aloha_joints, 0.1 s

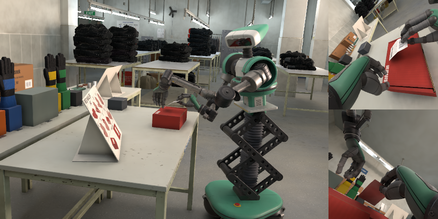R joints 35 2 -75 86 -92 -94 86, 493 51 923, 92 -35 -17, 16 -5 99, 0, tips 15 46 122, 20 57 124, 4 57 124, -12 54 121, -27 57 110. L joints 67 27 -35 67 84 -88 -58, 606 137 917, 1 -10 -99, -13 99 -10, 20, tips 15 -29 124, 21 -64 125, 4 -64 125, -13 -65 122, -28 -67 110. Torso joints 215. Base. Camera 853 2026 1305, -13 -97 -21, -99 13 5
[1.178, 0.472, -0.610, 1.165, 1.473, -1.537, -1.019, 0.21, 0.015, -0.029, 0.124, 0.021, -0.064, 0.125, 0.004, -0.064, 0.125, -0.013, -0.065, 0.122, -0.028, -0.067, 0.110, 0.617, 0.032, -1.317, 1.506, -1.601, -1.638, 1.501, 0.00, 0.015, 0.046, 0.122, 0.020, 0.057, 0.124, 0.004, 0.057, 0.124, -0.012, 0.054, 0.121, -0.027, 0.057, 0.110, 0.215, 0.000, 0.000, 0.000]

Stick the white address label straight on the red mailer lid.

[1.178, 0.471, -0.610, 1.164, 1.473, -1.537, -1.020, 0.21, 0.015, -0.029, 0.124, 0.021, -0.064, 0.125, 0.004, -0.064, 0.125, -0.013, -0.065, 0.122, -0.028, -0.066, 0.110, 0.604, 0.023, -1.325, 1.444, -1.610, -1.649, 1.559, 0.00, 0.016, 0.053, 0.119, 0.020, 0.050, 0.121, 0.004, 0.054, 0.122, -0.012, 0.053, 0.120, -0.027, 0.056, 0.110, 0.215, 0.000, 0.000, 0.000]
